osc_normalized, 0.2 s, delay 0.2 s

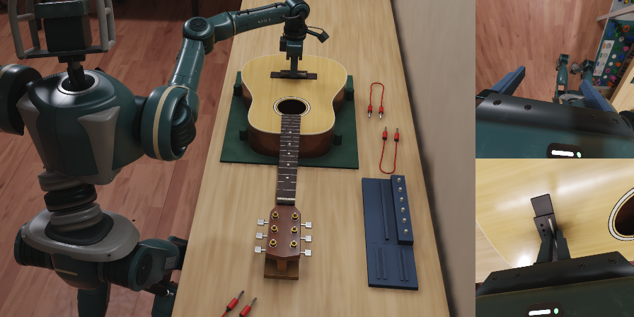R 542 -420 117, -1 0 -100, -99 -17 1, 10. L 308 281 344, 0 0 -100, 0 -100 0, 110. Base. Camera -1027 -720 1119, 73 23 -65, 28 -96 -2

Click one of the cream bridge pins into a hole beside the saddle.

[-0.096, -0.106, 0.071, 0.000, 0.000, 0.000, 0.82, 0.000, 0.000, 0.000, 0.000, 0.000, 0.000, -1.00, 0.000, 0.000, 0.000]
